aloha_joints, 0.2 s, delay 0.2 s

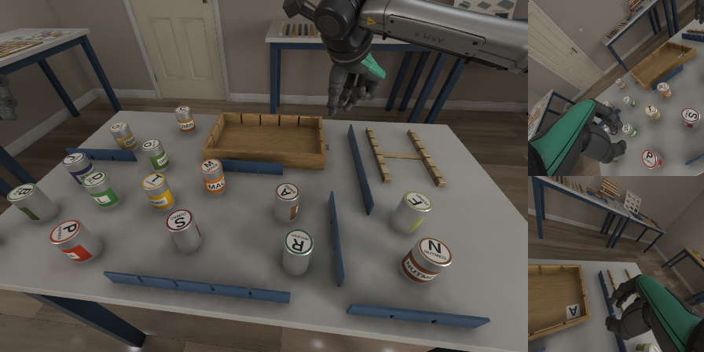R joints 109 23 -87 82 -121 98 -81, 628 -88 1019, 8 8 -99, 74 -68 0, 22, tips 15 28 125, 24 64 126, 6 66 125, -10 40 66, -22 39 59. L joints 9 76 49 127 87 -105 27, 371 377 1120, 0 0 -100, -100 0 0, 21, tips 15 -29 125, 24 -64 126, 6 -66 125, -10 -40 67, -21 -39 60. Torso joints 205. Base. Head 7 34. Camera 163 10 1256, 71 10 -70, 12 -99 -2
[0.162, 1.332, 0.852, 2.215, 1.523, -1.825, 0.474, 0.22, 0.015, -0.029, 0.125, 0.024, -0.064, 0.126, 0.006, -0.066, 0.125, -0.010, -0.040, 0.067, -0.021, -0.039, 0.060, 1.899, 0.408, -1.518, 1.439, -2.110, 1.713, -1.413, 0.23, 0.015, 0.028, 0.125, 0.024, 0.064, 0.126, 0.006, 0.066, 0.125, -0.010, 0.040, 0.066, -0.022, 0.039, 0.059, 0.205, 0.000, 0.000, 0.000, 0.120, 0.598]

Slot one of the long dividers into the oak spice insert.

[0.161, 1.331, 0.852, 2.214, 1.523, -1.825, 0.473, 0.18, 0.015, -0.031, 0.124, 0.024, -0.063, 0.125, 0.006, -0.063, 0.126, -0.010, -0.041, 0.066, -0.021, -0.039, 0.059, 1.822, 0.393, -1.565, 1.361, -2.171, 1.760, -1.140, 0.18, 0.015, 0.031, 0.124, 0.024, 0.063, 0.125, 0.006, 0.063, 0.126, -0.010, 0.040, 0.066, -0.021, 0.039, 0.059, 0.205, 0.000, 0.000, 0.000, 0.120, 0.598]
